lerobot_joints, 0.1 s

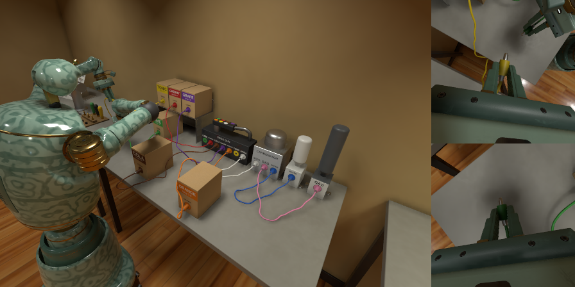R joints 112 -8 -103 84 106 -66 45, 475 187 108, 18 37 -91, 92 -38 2, 16. L joints 122 67 -86 97 151 -115 1, 509 332 268, 9 -33 -94, -95 -31 1, 17. Torso joints 219. Base. Camera -135 -931 732, 70 50 -51, 60 -80 4
{"right_j1.pos": 112.3, "right_j2.pos": -7.6, "right_j3.pos": -102.5, "right_j4.pos": 83.9, "right_j5.pos": 106.1, "right_j6.pos": -65.8, "right_j7.pos": 44.6, "right_grip.pos": 15, "left_j1.pos": 121.6, "left_j2.pos": 67.2, "left_j3.pos": -86.2, "left_j4.pos": 97.1, "left_j5.pos": 151.4, "left_j6.pos": -115.4, "left_j7.pos": 0.9, "left_grip.pos": 15, "t1.pos": 219.2, "forward.pos": 0.0, "left.pos": 0.0, "turn_left.pos": 0.0}

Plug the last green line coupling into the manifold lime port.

{"right_j1.pos": 118.0, "right_j2.pos": -4.7, "right_j3.pos": -101.1, "right_j4.pos": 83.5, "right_j5.pos": 117.7, "right_j6.pos": -74.5, "right_j7.pos": 46.5, "right_grip.pos": 0, "left_j1.pos": 121.7, "left_j2.pos": 67.1, "left_j3.pos": -86.2, "left_j4.pos": 97.1, "left_j5.pos": 151.4, "left_j6.pos": -115.5, "left_j7.pos": 1.0, "left_grip.pos": 0, "t1.pos": 219.2, "forward.pos": -0.2, "left.pos": 0.0, "turn_left.pos": 0.0}
